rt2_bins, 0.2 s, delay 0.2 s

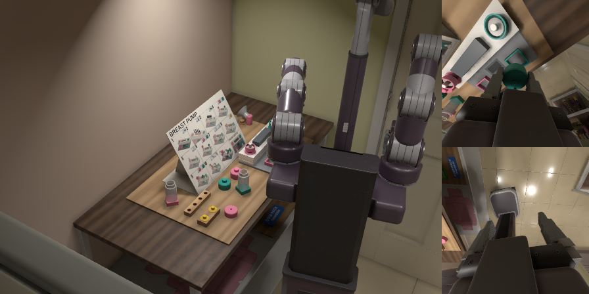R 289 -200 1140, 0 0 -100, 0 -100 0, 94. L 600 261 1004, 0 0 -100, 42 -91 0, 50. Base. Camera -1354 -25 2250, 77 25 -58, 30 -95 0

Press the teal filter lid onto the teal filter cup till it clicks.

0 128 128 128 128 128 128 0 128 128 128 128 128 128 132 161 110 145
